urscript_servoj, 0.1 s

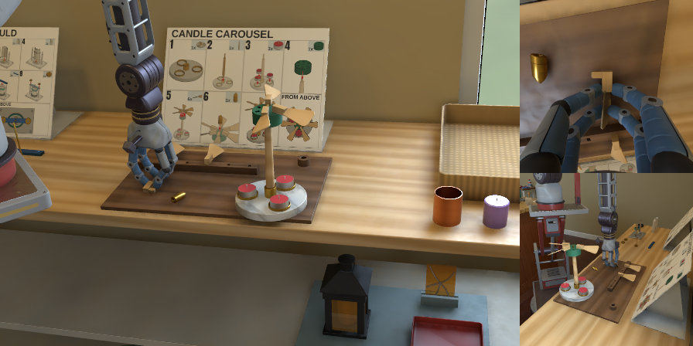R joints -30 58 117 -91 -4 -6, 547 251 29, 4 10 -99, -60 80 6, 9, tips 18 -11 147, 18 14 147, -18 9 147, -18 -8 146. Torso joints 599. Base. Camera 59 -1078 731, 44 77 -45, 85 -52 -7
servoj([-0.5197, 1.0164, 2.0376, -1.5970, -0.0673, -0.0976])
rq_move(236)
set_thumb([0.018, -0.011, 0.147])
set_index([0.018, 0.014, 0.147])
set_middle([-0.018, 0.009, 0.147])
set_ring([-0.018, -0.008, 0.146])
set_torso([0.599])
set_base([0.000, 0.000, 0.0000])

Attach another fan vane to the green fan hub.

servoj([-0.5195, 0.9830, 2.0549, -1.7839, -0.0690, 0.0900])
rq_move(255)
set_thumb([0.018, -0.004, 0.144])
set_index([0.018, 0.002, 0.143])
set_middle([-0.018, 0.001, 0.143])
set_ring([-0.018, -0.001, 0.143])
set_base([0.000, 0.000, -0.0004])
